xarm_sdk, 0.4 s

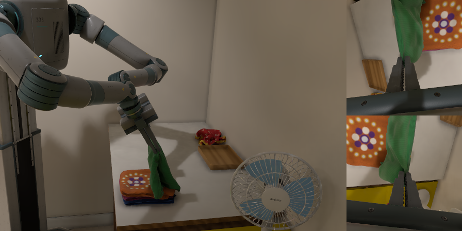R 599 -14 1019, 38 31 -87, 74 46 49, 4. L 518 109 1019, 44 22 -87, -73 -48 -49, 5. Base. Camera 1033 -1086 1539, -31 90 -32, 94 35 5
right.set_servo_cartesian([598.5, -14.2, 1018.8, 150.9, -3.0, 123.7])
right.set_gripper_position(26)
left.set_servo_cartesian([518.3, 109.3, 1018.8, -150.7, -2.7, -58.0])
left.set_gripper_position(31)
base.move(0.0, 0.0, 0.0)

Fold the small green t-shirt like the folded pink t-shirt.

right.set_servo_cartesian([636.3, 9.5, 1066.9, 152.6, -2.8, 123.7])
right.set_gripper_position(0)
left.set_servo_cartesian([555.9, 133.1, 1066.7, -152.5, -2.9, -57.9])
left.set_gripper_position(9)
